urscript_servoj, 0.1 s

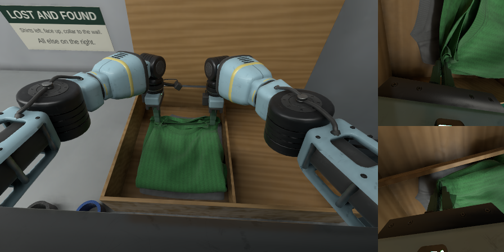R joints 95 -8 -100 20 99 -88 -64, 586 -66 68, -23 0 -97, -97 -2 23, 7. L joints 96 8 -96 36 96 -88 119, 590 151 66, -23 0 -97, -97 -1 23, 5. Torso joints 474. Base. Head 3 52. Camera 142 4 587, 62 3 -78, 5 -100 0
servoj([1.6663, -0.1322, -1.7376, 0.3453, 1.7347, -1.5346, -1.1133]) # right
rq_move(239) # right
servoj([1.6697, 0.1366, -1.6797, 0.6302, 1.6699, -1.5350, 2.0708]) # left
rq_move(243) # left
set_torso([0.474])
set_base([0.000, 0.000, 0.0000])
set_head([0.0499, 0.8995])

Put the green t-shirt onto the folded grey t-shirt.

servoj([1.6681, -0.0272, -1.7353, 0.5668, 1.6896, -1.4518, -0.9969]) # right
rq_move(244) # right
servoj([1.6650, 0.1968, -1.6870, 0.7626, 1.6397, -1.4583, 2.1432]) # left
rq_move(249) # left
